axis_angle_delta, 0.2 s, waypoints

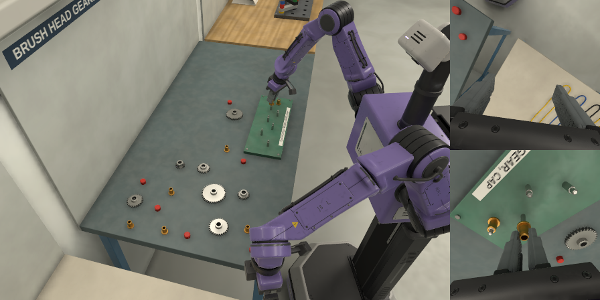R 330 -583 79, 18 -19 -97, 74 68 0, 15. L 514 365 240, 0 0 -100, -7 100 0, 94. Base. Camera 618 713 1063, -4 -70 -71, -100 6 -1

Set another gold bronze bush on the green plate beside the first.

right position: 0.0 0.0 -0.7; rotation: -0.32 0.59 0.74 0.7; gripper: 0.0
left position: 0.0 0.0 0.0; rotation: 0.03 0.03 -1.00 0.5
base: 0.0 0.0 0.0
